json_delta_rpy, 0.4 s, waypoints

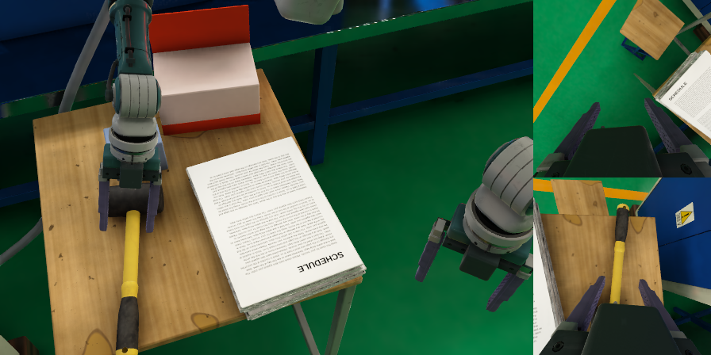R 367 -204 96, 38 -3 -93, 53 -81 24, 60. L 309 288 212, 0 0 -100, 0 -100 0, 80. Camera 693 216 848, -54 -28 -80, -45 89 0

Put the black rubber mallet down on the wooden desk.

{"right": {"position": {"x": -4.9, "y": 0.7, "z": 72.0}, "rotation": {"roll": 0.0, "pitch": 0.1, "yaw": -0.1}, "grip": 1.00}, "left": {"position": {"x": 0.0, "y": 0.1, "z": 0.2}, "rotation": {"roll": 0.1, "pitch": 0.0, "yaw": 0.0}}}
